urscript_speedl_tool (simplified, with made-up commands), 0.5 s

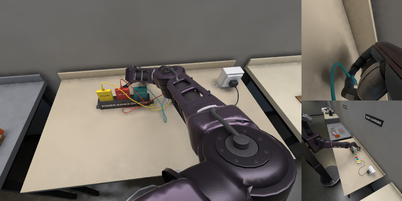R -26 613 602, 50 86 10, -19 0 98, 0, tips 15 28 90, 16 43 91, 5 38 53, -9 35 47, -18 35 43. Base. Head -38 53. Camera 628, 0 80 60, 100 0 0

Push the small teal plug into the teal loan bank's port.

speedl(in_tool([-0.103, -0.009, -0.108, 0.00, 0.25, 0.07]), a=5)
rq_move(255)
set_thumb([0.000, -0.003, 0.003])
set_index([0.000, 0.003, 0.003])
set_middle([0.000, -0.002, 0.000])
set_ring([0.002, 0.001, -0.003])
set_little([0.000, 0.000, 0.000])
set_base([0.000, 0.000, 0.000])
set_head([0.00, 0.00])
